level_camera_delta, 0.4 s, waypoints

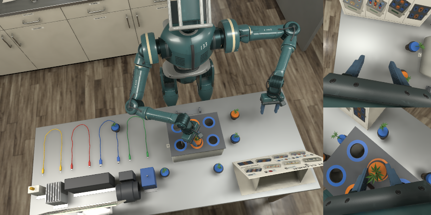R 76 1433 492, 36 92 -18, -48 1 -88, 45. L 485 1433 654, 1 94 -34, -100 -1 -6, 66. Base. Camera 1617, -7 90 44, 100 8 0

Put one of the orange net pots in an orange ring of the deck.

R500517500500500500490 L500500500 B500500500
